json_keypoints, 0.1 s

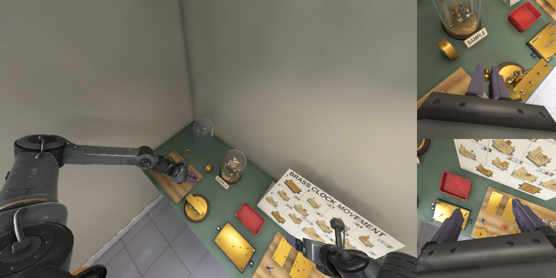R 404 -248 261, 24 9 -97, 35 -94 0, 94. L 405 250 146, 31 -60 -74, -87 -50 4, 15. Base. Camera 221 40 880, 49 32 -81, 55 -84 0
{"right": {"points": [375.0, -259.0, 376.9, 384.5, -194.4, 261.2, 423.9, -301.3, 260.9]}, "left": {"points": [367.3, 321.3, 234.2, 389.8, 240.8, 146.3, 420.3, 258.4, 145.0]}, "base": [0.0, 0.0, 0.000]}

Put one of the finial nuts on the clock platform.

{"right": {"points": [375.1, -258.9, 376.9, 384.6, -194.5, 261.1, 424.1, -301.5, 260.9]}, "left": {"points": [317.6, 332.0, 214.5, 357.5, 233.8, 157.3, 375.2, 243.4, 156.8]}}
